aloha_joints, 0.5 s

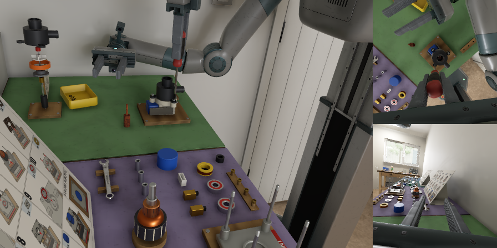R joints 23 8 15 74 92 -92 98, 655 -155 154, 26 97 0, 97 -26 0, 50. L joints 90 -2 -97 101 89 -83 68, 460 -141 216, 0 0 -100, -56 -83 0, 29. Torso joints 868. Base. Camera 734 712 484, -31 -82 -48, -95 30 10
[1.570, -0.031, -1.688, 1.761, 1.547, -1.455, 1.194, 0.23, 0.393, 0.140, 0.257, 1.300, 1.602, -1.599, 1.715, 0.39, 0.868, 0.000, 0.000, 0.000]

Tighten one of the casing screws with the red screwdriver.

[1.545, -0.033, -1.693, 1.757, 1.524, -1.456, 1.925, 0.00, 0.394, 0.140, 0.257, 1.295, 1.602, -1.599, 1.711, 0.39, 0.869, 0.000, 0.000, 0.000]
